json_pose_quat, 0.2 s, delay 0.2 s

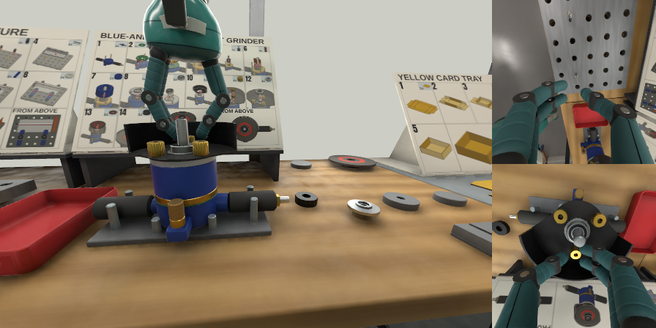R 457 43 131, 8 5 -100, -14 99 3, 16, tips 0 -17 145, 12 16 147, -12 16 147. L 372 452 195, 0 0 -100, 98 -17 0, 19, tips 0 19 145, 12 -18 146, -12 -18 147. Base. Head -6 16. Camera 190 -10 151, 96 -10 -27, -11 -99 0
{"right": {"position": [0.457, 0.043, 0.131], "rotation": [0.042, -0.071, 0.996, 0.020], "gripper": 0.016, "thumb": [0.000, -0.017, 0.145], "index": [0.012, 0.016, 0.147], "middle": [-0.012, 0.016, 0.147]}, "left": {"position": [0.372, 0.452, 0.195], "rotation": [0.001, 0.766, 0.643, 0.002], "gripper": 0.019, "thumb": [0.000, 0.019, 0.145], "index": [0.012, -0.018, 0.146], "middle": [-0.012, -0.018, 0.147]}, "base": [0.000, 0.000, 0.000], "head": [-0.107, 0.276]}

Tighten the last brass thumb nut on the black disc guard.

{"right": {"position": [0.457, 0.043, 0.121], "rotation": [0.040, -0.071, 0.997, 0.018]}, "left": {"thumb": [0.000, 0.020, 0.145], "index": [0.012, -0.019, 0.146]}}
